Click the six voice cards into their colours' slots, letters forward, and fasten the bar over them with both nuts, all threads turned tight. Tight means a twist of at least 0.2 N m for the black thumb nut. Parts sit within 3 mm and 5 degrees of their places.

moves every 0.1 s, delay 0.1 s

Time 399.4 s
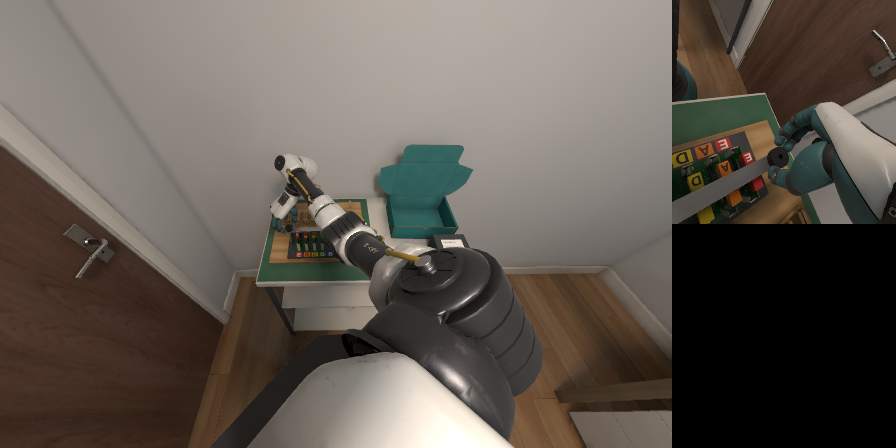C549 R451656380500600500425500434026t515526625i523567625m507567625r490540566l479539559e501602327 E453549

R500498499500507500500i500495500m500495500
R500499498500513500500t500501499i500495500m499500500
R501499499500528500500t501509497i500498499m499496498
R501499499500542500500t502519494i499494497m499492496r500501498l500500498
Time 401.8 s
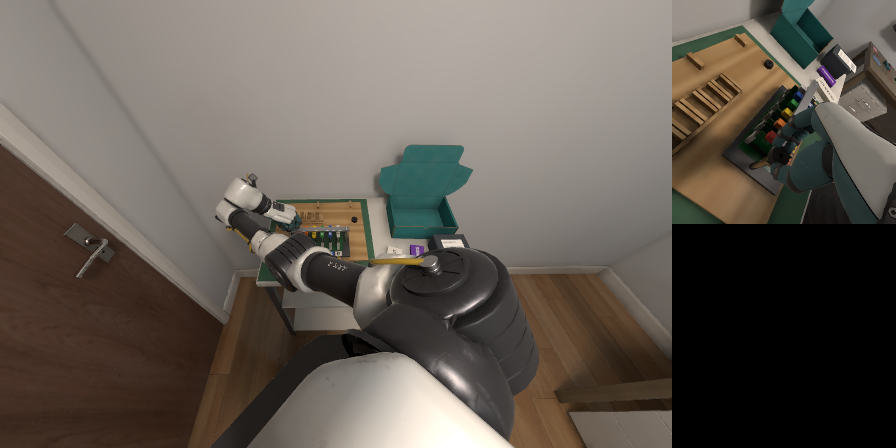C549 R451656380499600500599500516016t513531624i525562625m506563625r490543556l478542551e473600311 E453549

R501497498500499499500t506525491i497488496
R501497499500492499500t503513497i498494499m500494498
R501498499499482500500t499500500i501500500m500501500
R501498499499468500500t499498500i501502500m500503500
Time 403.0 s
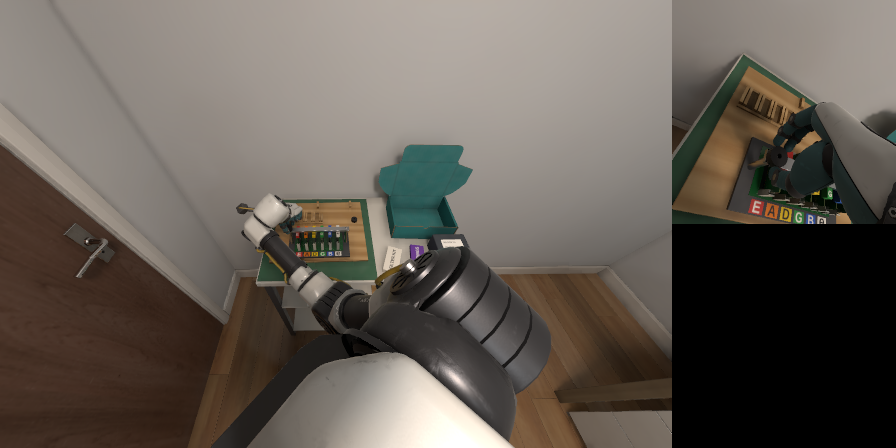C549 R451656381501600500491500600026t514526624i524566625m506567625r490542558l478542553e503626295 E453549

R499499498500446501500r500497504
R499499499500446500500t501500500r500498503l500500502
R499498499499446500500r500499503l500500502
R499498499499446500500
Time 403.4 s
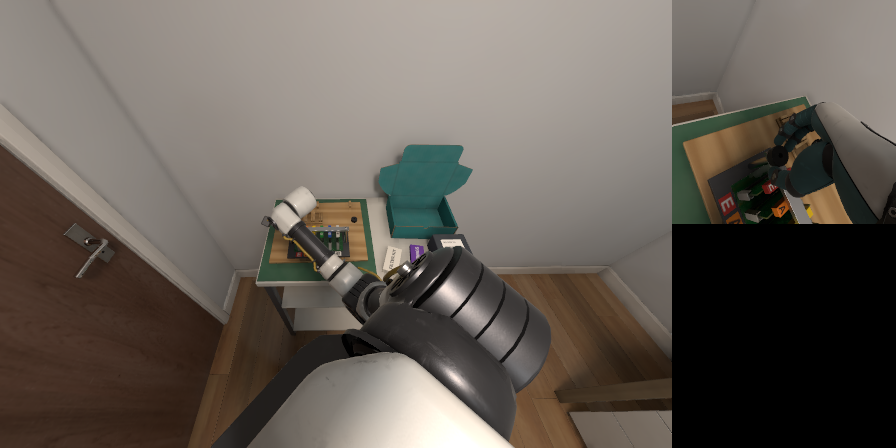C549 R451656380501600501423500564026t515526624i524567625m506567625r490539563l478540558e518624305 E453549

R500498499499446501500
R500498499498446501500r500501501l501499501
R500498499498446500500r500501501
R500498499499449500500r500501501
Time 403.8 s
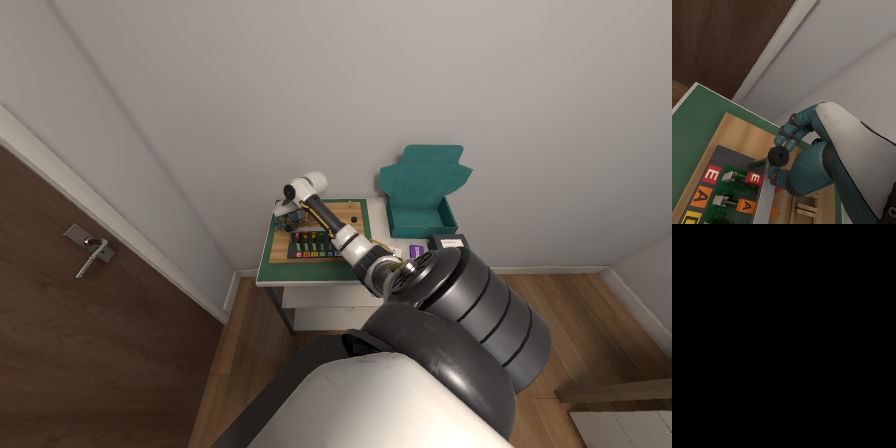C549 R451656380500600501400501491026t515526624i524567625m506567625r490540565l479539560e515614320 E453549

R499497499499454500500
R500497498500462500500
R500496497500479501500
R501497497500493500500
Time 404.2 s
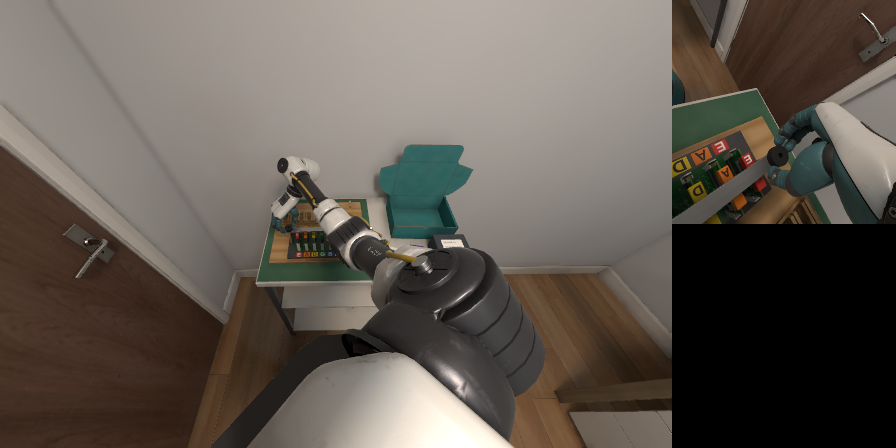C549 R451656380500600500423500436026t515526624i524567625m506567625r490540566l479539560e501603327 E453549

hold
hold
R500499499500502500500t500505500i500496500m501495500
R499499499500503500500
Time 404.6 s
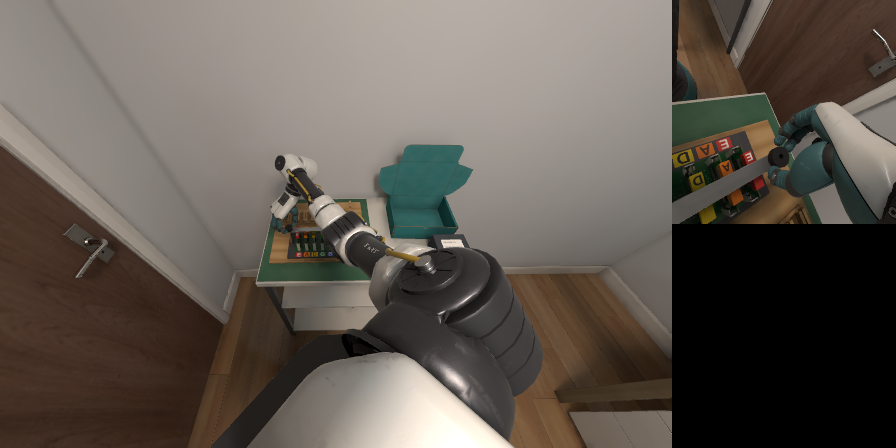C549 R451656380500600500424500435026t515526624i524567625m506567625r490540566l479539560e501602327 E453549

R500499498500507500500t500505500i500495500m500495500
R500499498500514500500t500499500i500495500m500500499
R501499499500528500500t500505499i499499500m500497499
R501499499500542500500t502516496i498495498m499492497r500500498l500500498
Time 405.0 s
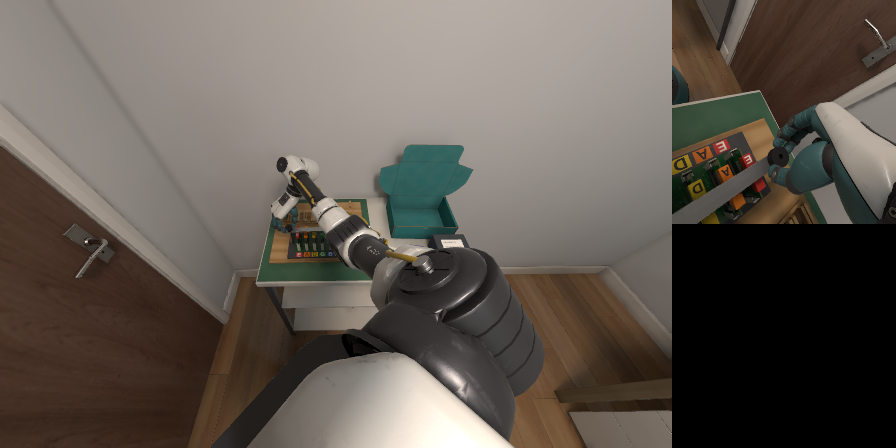C549 R451656380500600500415500447021t515527625i524562626m507564626r490540566l479539560e508608324 E453549

R501498499500549500500t503524492i498491496m499487495r500500497l500500497
R500498499501552500500t503525491i498488496m499486494l501500497
R499498499501553500500i498488496r500500497l501501497
R499498498501553500500r500500497
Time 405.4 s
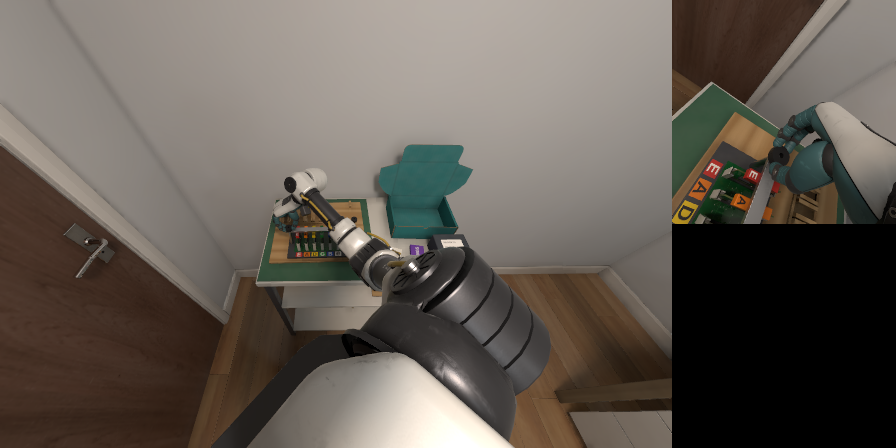C549 R451656380501600500401501516017t516531624i524562625m506563625r491540563l479539557e519620312 E453549

R499498499500554500500l500500498
R500498499500555500500t502523491r500500497l500500498
R500498499501555500500
R500498499501555499500t501523491r499501497l500501498
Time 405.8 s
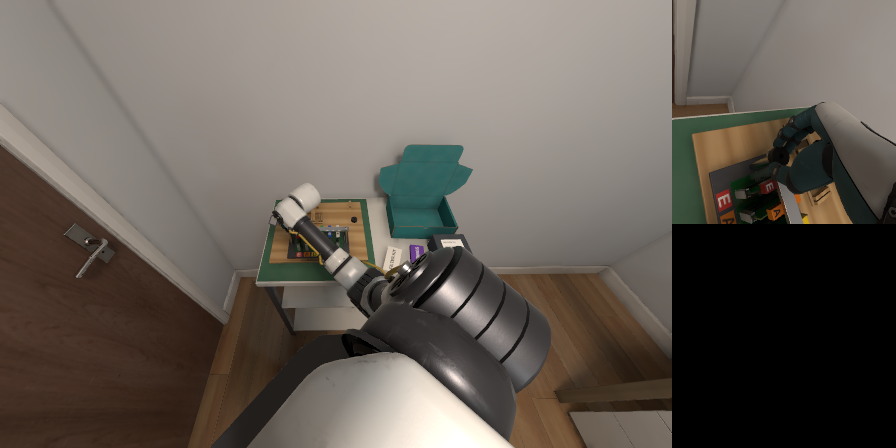C549 R451656380499600499441500581017t516531624i524562625m506563625r491540559l479540554e511627298 E453549

R500498499500555499500
R501498500500555499500
R501498499500555499500r500501499l500501499
R501498499500555499500
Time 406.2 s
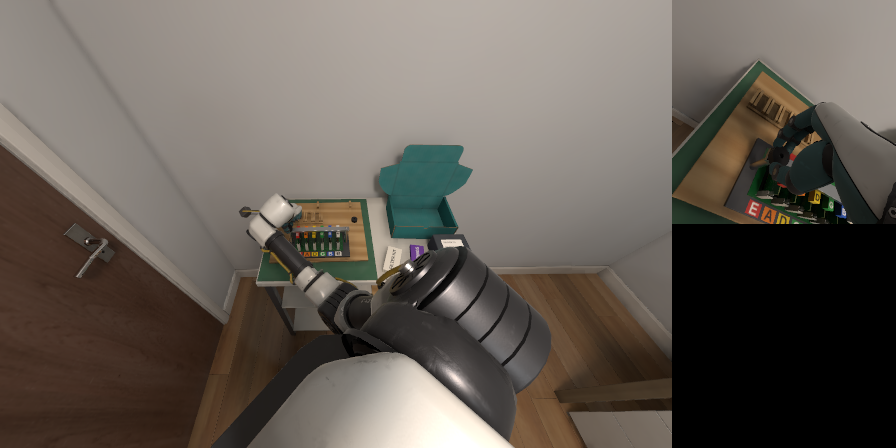C549 R451656380499600499517501599017t515531624i524562625m506563625r490541557l479541552e494623294 E453549

R501498499500555499500
R501498499500555499500r500502499l500501499
R501497499500550499500
R501497498500545500500
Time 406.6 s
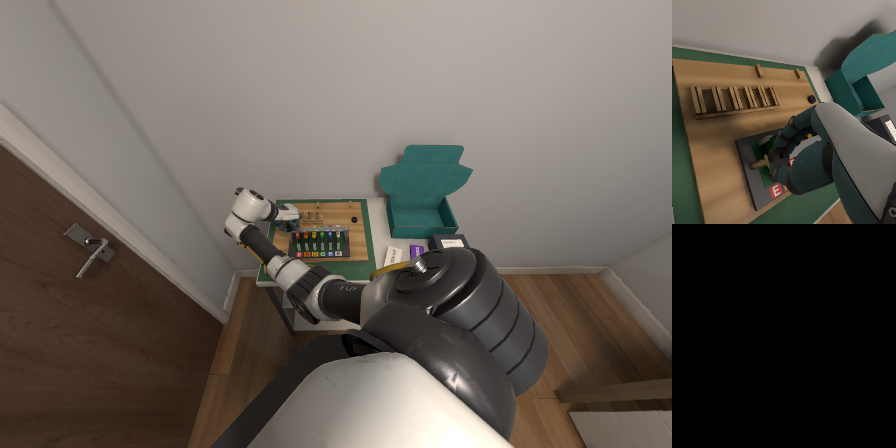C549 R451656380500600500582500557017t515530624i523562625m506563625r490543556l478542551e479610304 E453549

R501497498501539500500
R501497498500524500500
R501497498500509500500
hold
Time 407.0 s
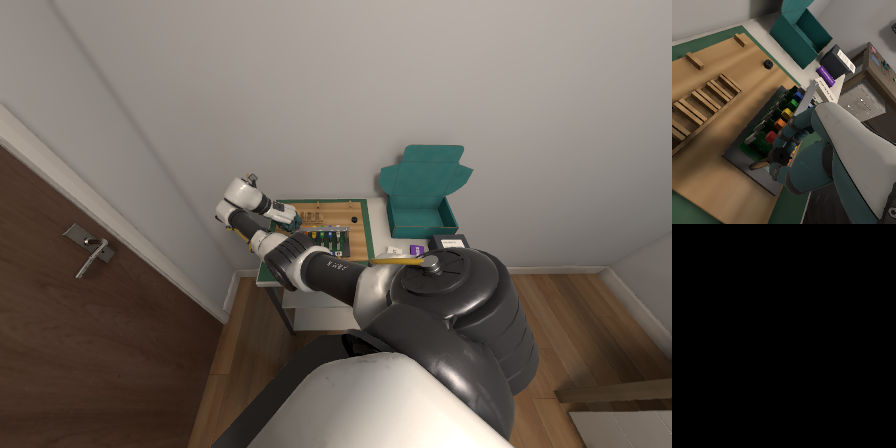C549 R451656380500600500599500515017t515530624i523561625m506563625r490543556l478542551e473600311 E453549

hold
R501498498500491500500t501518494i499492497m500490496
R501498498500481500500t500506498i500497499m500497499
R500498498500468500500t500499500i500501500m500501500
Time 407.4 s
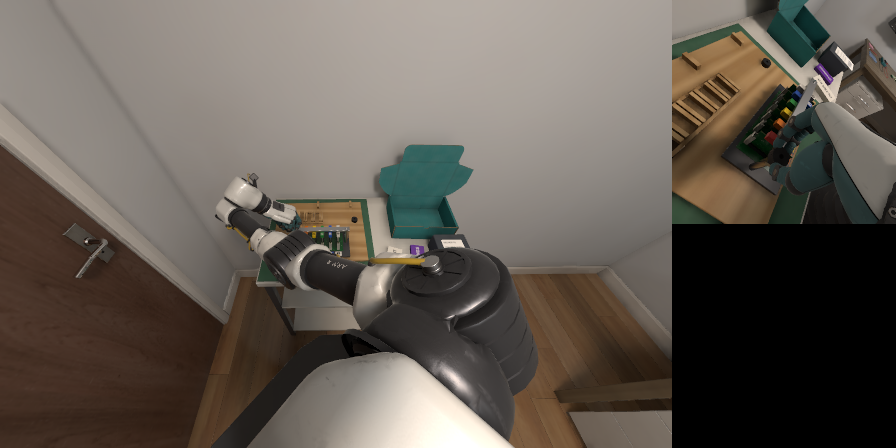C549 R451656380500600500597500523018t515530624i524561625m506563625r490543556l478542551e475604308 E453549

R500498498500456500500t499498500i500503500m500504500
R500498498500449500500t499497500i500504500m500504500
R501498498500447500500
R500499499501446501500t500499500
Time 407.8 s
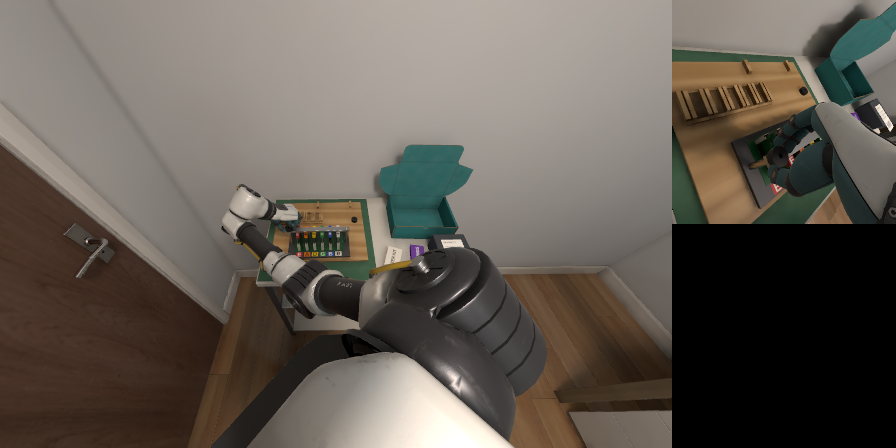C549 R451656380500600499565500576025t515526624i524566625m506567625r490543556l478542551e487619297 E453549

R500499499501446501500
R500498499500446500500r500498504l501498502
R500498499500446500500i500501500l500499502
R500498499500446500500r500498507l500499504
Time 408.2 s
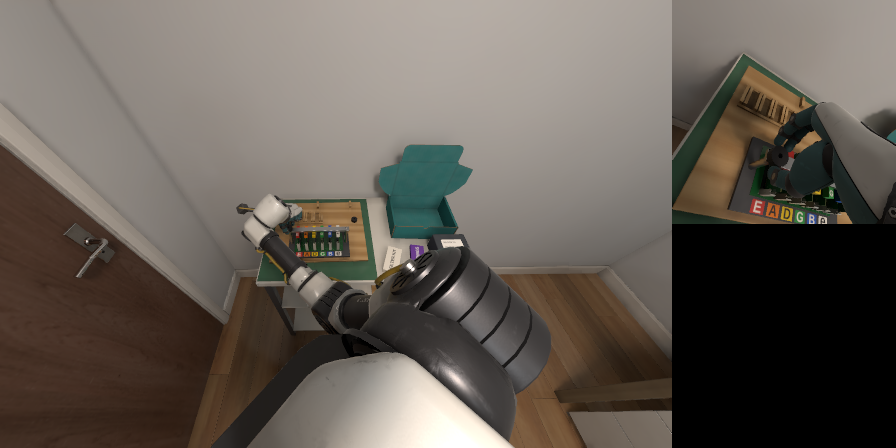C549 R451656381501600499492501600026t515526624i524566625m506567626r490542558l478541552e503626295 E453549

R500498498500446501500l500499503
R500498498500446501500t500501500r500500504l501498504
R500499498500446501500r500500502l501499503
R499499499499445501500r500500502l501499504
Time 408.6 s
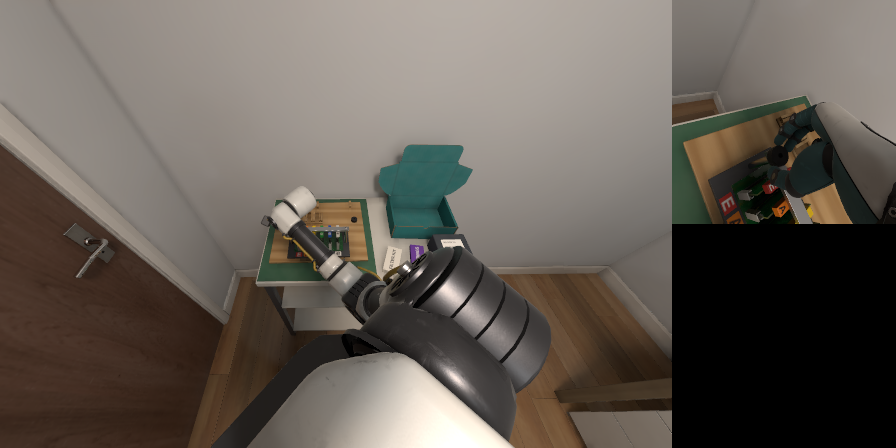C549 R451656380501600501424500565026t515526624i524567625m506567626r490541564l479539557e518624305 E453549

R499498500499446500500l500500502
R500498500499446500500
R500498499499446500500
R500497499499450501500
